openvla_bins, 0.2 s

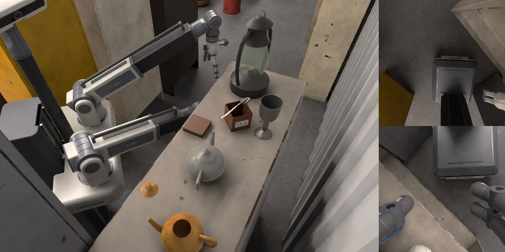R -44 117 1390, -37 77 51, -29 -62 73, 59, tips 0 -39 146, 12 37 147, -12 37 147. L 110 -299 1367, 3 67 74, 27 71 -65, 126, tips 0 75 145, 12 -74 147, -12 -74 147. Camera 2069, -4 -67 -74

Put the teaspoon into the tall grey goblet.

128 128 128 128 128 128 121 128 128 128 128 128 128 128 128 128 128 128 127 128 129 128 255 128 126 128 128 130 128 128 130 128
